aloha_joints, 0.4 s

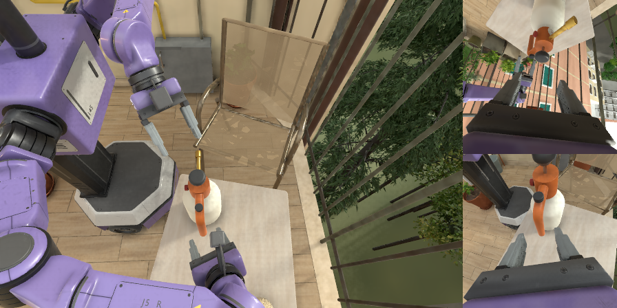R joints 122 62 45 60 98 136 -169, 480 -437 787, -27 65 -71, 92 38 0, 56. L joints 126 -3 87 84 -63 -60 54, 428 -255 934, 38 -60 -71, 84 54 0, 70. Torso joints 481. Camera 517 -534 1356, 4 50 -86, 100 -4 3
[2.207, -0.053, 1.522, 1.465, -1.096, -1.044, 0.936, 0.75, 2.133, 1.084, 0.780, 1.046, 1.716, 2.376, -2.950, 0.60, 0.481]

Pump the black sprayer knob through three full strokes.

[2.207, -0.055, 1.523, 1.463, -1.093, -1.046, 0.935, 0.75, 2.157, 1.123, 0.776, 1.045, 1.708, 2.372, -2.917, 0.60, 0.481]
